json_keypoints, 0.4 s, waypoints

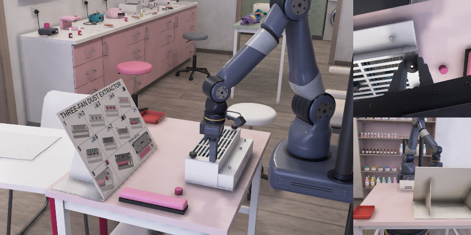R 333 244 109, 0 0 -100, -14 99 0, 22. Base. Camera -3 1469 718, 33 -87 -35, -93 -36 2
{"arm": {"points": [332.7, 244.5, 229.2, 335.4, 223.3, 109.2, 329.7, 265.1, 109.1]}, "base": [0.0, 0.0, 0.000]}

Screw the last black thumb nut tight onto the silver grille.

{"arm": {"points": [332.3, 244.4, 229.5, 320.6, 231.9, 109.6, 343.8, 255.8, 109.5]}, "base": [0.0, -0.1, 0.000]}
